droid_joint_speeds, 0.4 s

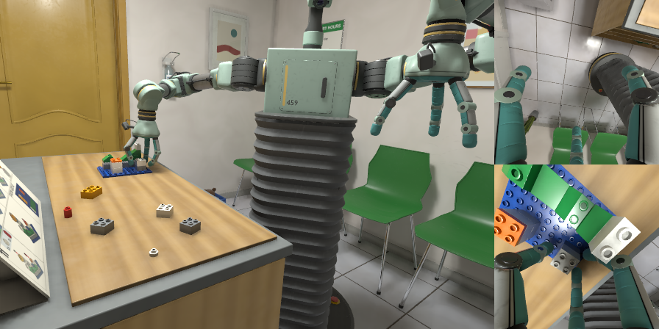R joints 101 123 -113 128 -138 99 13, 156 -547 45, 3 -6 -100, -81 58 -6, 45, tips 0 -48 146, 19 9 146, -19 11 147. L joints 104 44 -88 102 -121 123 -73, 481 226 250, 0 0 -100, 0 -100 0, 142, tips 0 82 147, 71 -41 147, -71 -41 147. Torso joints 343. Base. Camera 1067 27 298, -95 -21 -23, -22 97 6

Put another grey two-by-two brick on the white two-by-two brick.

[-0.02, -0.02, 0.08, 0.02, 0.02, 0.07, 0.00, 0.69, 0.000, -0.001, 0.003, -0.009, -0.002, 0.001, 0.000, 0.000, 0.000, 0.00, 0.00, 0.00, 0.00, 0.00, 0.00, 0.00, 0.00, 0.000, 0.000, 0.000, 0.000, 0.000, 0.000, 0.000, 0.000, 0.000, 0.000, 0.000, 0.000, 0.000]
